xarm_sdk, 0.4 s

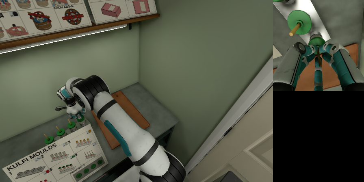R 718 155 126, 9 -4 -100, 30 -95 6, 18, tips 0 -17 147, 16 -5 147, 10 14 147, -10 14 147, -17 -5 147. Base. Camera 11 141 912, 59 -42 -69, -57 -82 0
arm.set_servo_cartesian([717.7, 154.5, 126.3, 176.4, -4.1, 17.6])
arm.set_gripper_position(99)
arm.move_thumb(0.0, -16.8, 146.8)
arm.move_index(15.8, -5.4, 147.2)
arm.move_middle(10.1, 14.2, 146.7)
arm.move_ring(-10.4, 13.7, 146.8)
arm.move_little(-16.5, -4.9, 147.2)
base.move(0.0, 0.0, 0.0)

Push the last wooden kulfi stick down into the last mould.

arm.set_servo_cartesian([715.8, 151.3, 173.0, 176.4, -4.1, 17.6])
arm.set_gripper_position(103)
arm.move_thumb(0.0, -17.8, 146.9)
arm.move_index(16.7, -4.8, 147.3)
arm.move_middle(10.9, 14.1, 146.8)
arm.move_ring(-10.4, 14.7, 146.8)
arm.move_little(-16.7, -5.2, 147.4)
base.move(-0.1, 0.1, 0.0)
